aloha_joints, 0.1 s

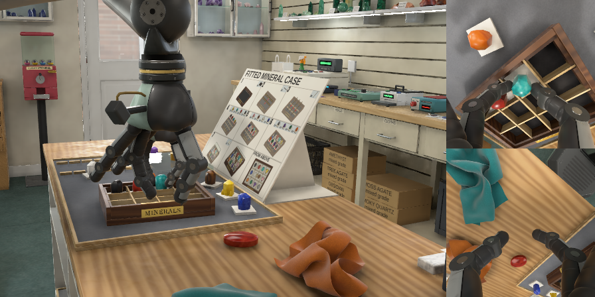R joints 132 64 -133 128 -76 10 19, 408 -340 144, 1 0 -100, -63 78 -1, 32, tips 0 -26 145, 23 103 129, 0 24 147, -23 103 129. L joints 104 6 -119 92 -66 16 -54, 498 20 57, -6 6 -100, 66 -74 -8, 21, tips 0 22 144, 23 -103 129, 0 -17 148, -23 -103 129. Torso joints 780. Base. Camera 230 -982 345, 37 90 -21, 93 -38 1
[1.818, 0.106, -2.069, 1.606, -1.154, 0.280, -0.934, 0.17, 0.000, 0.022, 0.144, 0.023, -0.103, 0.129, 0.000, -0.017, 0.148, -0.023, -0.103, 0.129, 2.310, 1.124, -2.325, 2.239, -1.334, 0.178, 0.340, 0.25, 0.000, -0.026, 0.145, 0.023, 0.103, 0.129, 0.000, 0.024, 0.147, -0.023, 0.103, 0.129, 0.780, 0.000, 0.000, 0.000]

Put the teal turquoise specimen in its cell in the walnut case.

[1.821, 0.102, -2.069, 1.600, -1.159, 0.287, -0.936, 0.23, 0.000, 0.028, 0.144, 0.023, -0.102, 0.129, 0.000, -0.020, 0.147, -0.023, -0.103, 0.129, 2.310, 1.125, -2.325, 2.238, -1.334, 0.179, 0.340, 0.25, 0.000, -0.026, 0.145, 0.023, 0.103, 0.129, 0.000, 0.024, 0.147, -0.023, 0.103, 0.129, 0.780, 0.000, 0.000, 0.000]
